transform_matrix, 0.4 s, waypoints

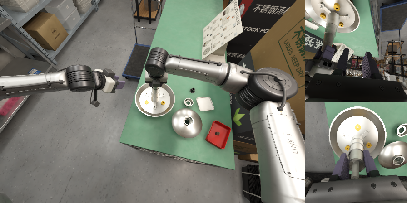R 553 8 237, 17 1 -99, 4 -100 0, 35. L 521 179 276, 50 -41 -77, 64 77 0, 33. Base. Camera 222 4 716, 43 3 -90, 6 -100 0
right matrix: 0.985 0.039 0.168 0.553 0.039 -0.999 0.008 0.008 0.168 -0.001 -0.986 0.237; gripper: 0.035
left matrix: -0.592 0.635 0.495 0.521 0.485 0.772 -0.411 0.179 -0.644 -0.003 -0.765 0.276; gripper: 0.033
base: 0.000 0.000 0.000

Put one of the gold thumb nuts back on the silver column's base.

right matrix: 0.985 0.040 0.169 0.552 0.039 -0.999 0.007 0.008 0.169 0.000 -0.986 0.237; gripper: 0.053
left matrix: -0.593 0.635 0.495 0.521 0.485 0.772 -0.411 0.179 -0.643 -0.003 -0.766 0.276
